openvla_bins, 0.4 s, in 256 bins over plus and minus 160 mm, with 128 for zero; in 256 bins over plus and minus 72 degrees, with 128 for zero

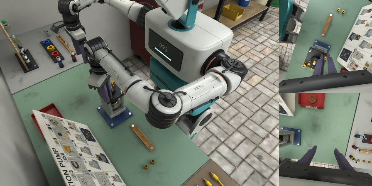R -297 -190 986, 1 65 76, -60 -60 52, 77. L -137 20 818, 2 65 76, -37 71 -60, 14. Base. Camera 815, -1 -65 -76

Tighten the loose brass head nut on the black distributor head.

128 128 128 128 128 128 154 128 128 128 128 128 128 58 128 128 128
